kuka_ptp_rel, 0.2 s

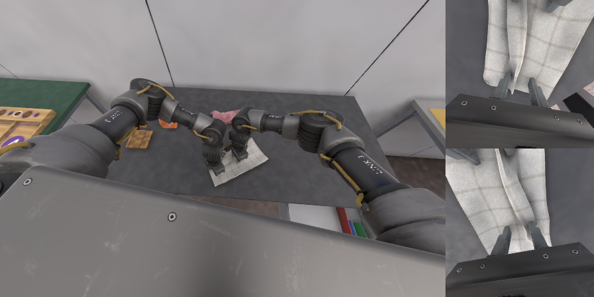R joints 69 -5 -105 68 -70 -15 34, 470 18 820, 0 1 -100, 77 64 1, 38. L joints 71 13 -114 104 -66 -25 129, 381 107 819, 1 0 -100, -77 -64 0, 38. Torso joints 844. Base. Head 12 60. Camera 115 14 1523, 49 10 -87, 21 -98 0

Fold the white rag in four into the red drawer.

R: PTP_REL {A1 -0.35, A2 -0.50, A3 -0.32, A4 -1.41, A5 0.54, A6 0.23, A7 -0.84}
L: PTP_REL {A1 -0.37, A2 -0.42, A3 -0.33, A4 -0.85, A5 -0.06, A6 -0.48, A7 -0.19}
